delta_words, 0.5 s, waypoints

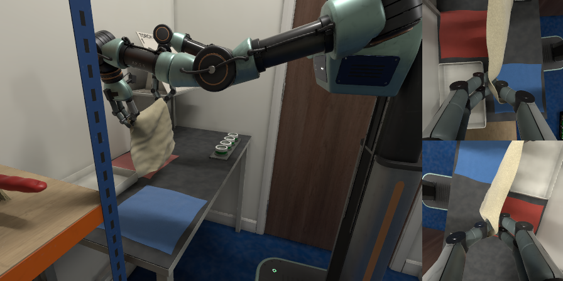R -179 162 868, -2 98 -19, -100 -1 7, 0, tips 0 -5 144, 12 1 147, -12 0 147. L -253 202 710, 14 93 34, 90 2 -44, 0, tips 0 1 145, 12 -5 147, -12 -1 145. Base. Camera 1216, 1 34 94, 100 -3 0

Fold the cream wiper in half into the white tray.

R right 3 down 1 near 4 tipaway 2 cw 14 tipright 4t500526483i500477485m500477486 L left 5 up 22 near 4 tipnear 8 cw 2 tipleft 3t500472480i500525486m500521488 B500500500
